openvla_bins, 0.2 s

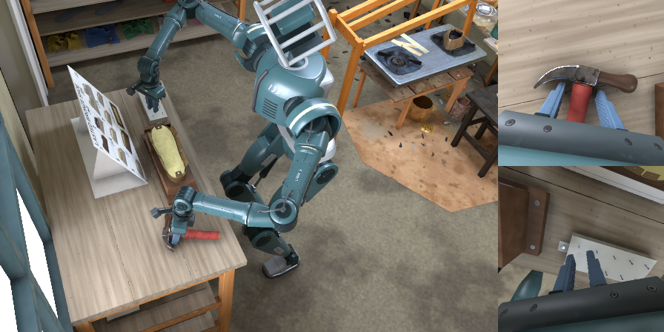R -380 -231 1995, -5 64 77, -81 -48 34, 20. L -245 226 1692, -25 61 75, 2 -77 63, 51. Base. Camera 1476, 7 -64 -77

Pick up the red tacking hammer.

128 128 128 128 128 128 46 127 129 128 129 92 158 117 128 128 128
